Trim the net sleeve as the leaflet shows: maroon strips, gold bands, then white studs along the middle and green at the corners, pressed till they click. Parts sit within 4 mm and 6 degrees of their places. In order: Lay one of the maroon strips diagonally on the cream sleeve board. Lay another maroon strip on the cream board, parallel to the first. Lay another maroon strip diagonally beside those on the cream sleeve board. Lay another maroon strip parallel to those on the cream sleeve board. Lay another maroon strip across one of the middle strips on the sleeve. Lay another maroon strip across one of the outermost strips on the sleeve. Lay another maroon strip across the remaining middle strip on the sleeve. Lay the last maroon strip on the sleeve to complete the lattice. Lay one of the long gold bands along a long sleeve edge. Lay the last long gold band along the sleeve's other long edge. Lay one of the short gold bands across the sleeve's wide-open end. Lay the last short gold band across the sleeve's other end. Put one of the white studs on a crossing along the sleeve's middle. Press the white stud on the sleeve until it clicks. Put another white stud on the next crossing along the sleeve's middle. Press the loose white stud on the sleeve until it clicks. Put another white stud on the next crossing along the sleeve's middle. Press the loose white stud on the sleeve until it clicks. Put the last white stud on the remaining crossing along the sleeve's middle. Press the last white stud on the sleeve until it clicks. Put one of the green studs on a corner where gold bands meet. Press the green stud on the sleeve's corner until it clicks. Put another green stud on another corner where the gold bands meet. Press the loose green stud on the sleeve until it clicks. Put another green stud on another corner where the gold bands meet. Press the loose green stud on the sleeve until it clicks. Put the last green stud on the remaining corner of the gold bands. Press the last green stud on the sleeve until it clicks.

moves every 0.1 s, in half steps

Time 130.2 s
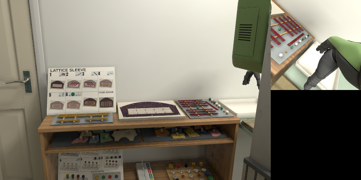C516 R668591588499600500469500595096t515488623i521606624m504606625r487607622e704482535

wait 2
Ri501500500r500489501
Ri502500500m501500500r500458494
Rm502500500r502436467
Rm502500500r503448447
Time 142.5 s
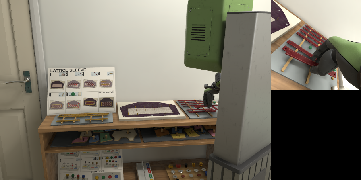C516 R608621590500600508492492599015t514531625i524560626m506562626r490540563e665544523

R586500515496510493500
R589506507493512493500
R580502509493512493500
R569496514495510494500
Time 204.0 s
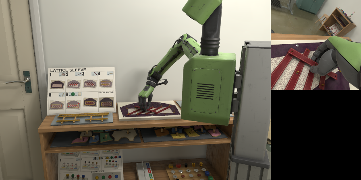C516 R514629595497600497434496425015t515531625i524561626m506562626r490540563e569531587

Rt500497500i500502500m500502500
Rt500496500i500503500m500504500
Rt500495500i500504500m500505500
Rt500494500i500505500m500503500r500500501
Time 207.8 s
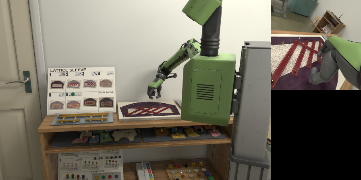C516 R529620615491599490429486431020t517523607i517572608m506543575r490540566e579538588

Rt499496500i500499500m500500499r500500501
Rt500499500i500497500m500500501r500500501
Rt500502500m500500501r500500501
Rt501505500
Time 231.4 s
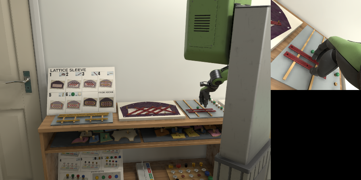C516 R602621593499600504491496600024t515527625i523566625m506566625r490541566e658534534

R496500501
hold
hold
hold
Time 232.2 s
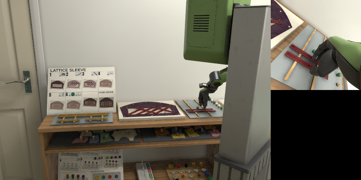C516 R600625594500600504490496599024t515527625i523566625m506566625r490541566e656539531

R494538502
R497532503
R499524501500500500500
R500516500
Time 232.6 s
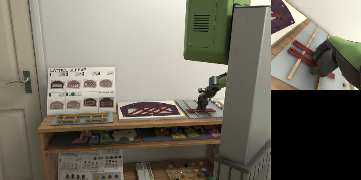C516 R600631595500600504490496599024t515527625i523566625m506566625r490541566e652547527

R500510500500500500500
R500506500
hold
hold
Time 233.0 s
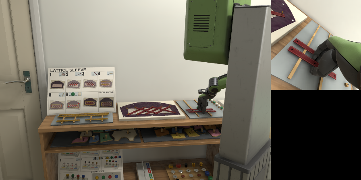C516 R600633594500600504489496599024t515527625i523566625m506565625r490541566e652548526

Rt500505500i500497500m500498501
Rt500506500i500496500m500497501
Rm500496501
Rt500507499i500496500m500495500
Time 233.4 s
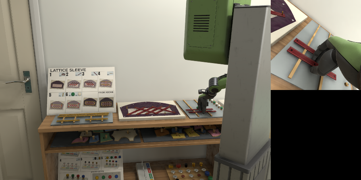C516 R600633594500600503489496599017t515530625i523562625m506562626r490541566e652548526

Rt500507499i500496500m500494499
Rt500502499i500496500m500499499
Rt501505499i500500499m500498499r500500499
Rr500500498
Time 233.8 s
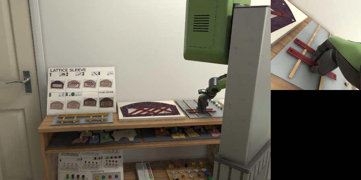C516 R599633594499600503489497599016t514530625i524561625m506561625r490541566e652548526

Ri500501500r500500497
hold
hold
R501500504i500498499
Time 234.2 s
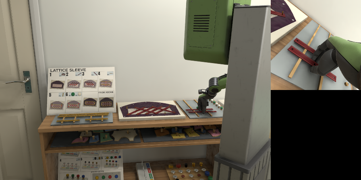C516 R600633594500600503489497599016t515531625i524562626m506561626r490541563e652548526

R501494504
R498486504
R497478503
R497468503503502500500
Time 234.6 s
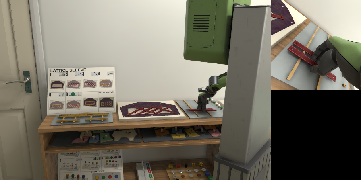C516 R599629595500600504490496599015t515531625i524562625m506561626r490541563e653546528

R499462508503506500500
R496466520504512502500
R495474531504518502500
R495478539507526502500
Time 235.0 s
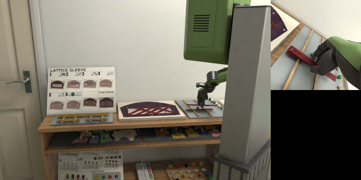C516 R599623599499600507500493600015t515531625i524562625m506561626r490541563e654542532

R497480542505534503500
R503484537505538503500
R511490528503538500500
R516498518500538500500
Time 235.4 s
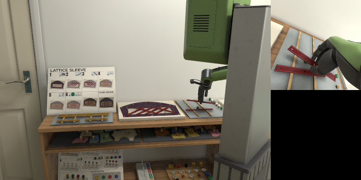C516 R600620606500600510527491596015t515531625i524562625m506561626r490541563e649547534

R519504510499538501500
R518508503499540501500
R517506498497538500500
R514504495497538500500
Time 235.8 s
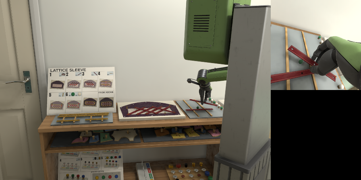C516 R604622607502600508552492585015t515531625i524562625m506561626r490541563e643552534

R511502498499538501500
R506500498499538501500
R503496497499538499500
R499494496499538499500
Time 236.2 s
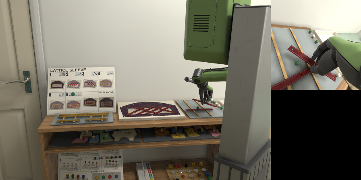C516 R605622606503600506574493567015t515531625i524562625m506561626r490541563e637557535

R498492494500538500500
R495494488499538499500
R497496484496538498500
R494498484496530498500
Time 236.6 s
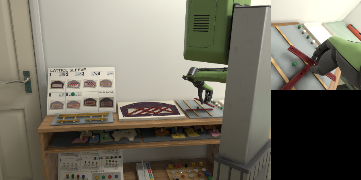C516 R604621603505600503589494545015t515531625i524562625m506561626r490541563e630561536

R494500487499522499500
R498500491499512499500
hold
hold
hold
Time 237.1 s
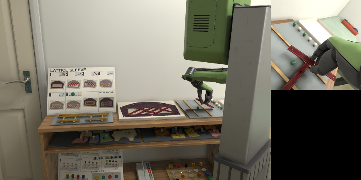C516 R604621602506600502592494538015t515531625i524562625m506561626r490541563e627562537

B500500503
B500500513
B500500528
Rt499504499i499499500r500500499 B500500544
